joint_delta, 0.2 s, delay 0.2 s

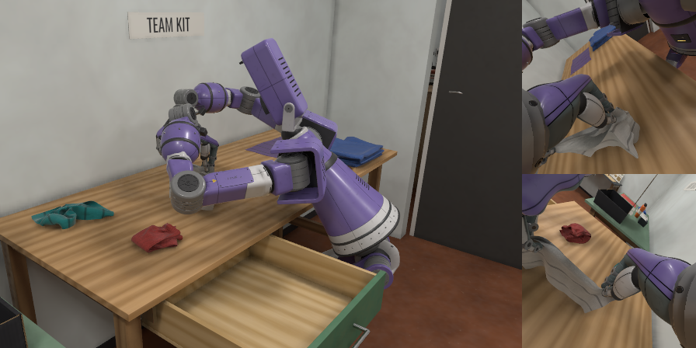R joints 146 33 -95 89 115 -60 -14, 562 -12 968, 0 0 -100, 36 93 0, 0, tips 15 39 125, 22 50 125, 5 50 126, -13 47 122. L joints 117 38 -53 112 117 -91 -31, 398 51 964, 0 1 -100, 36 93 0, 0, tips 15 -38 125, 21 -49 125, 4 -49 126, -13 -47 121. Torso joints 264. Base. Camera -69 1446 1491, 19 -92 -35, -98 -21 3

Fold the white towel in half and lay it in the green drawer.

R500500500500500500500501t505537481i497478489m500490494r500500500 Lt505466483i498521489m501511494r500500500 B500500500
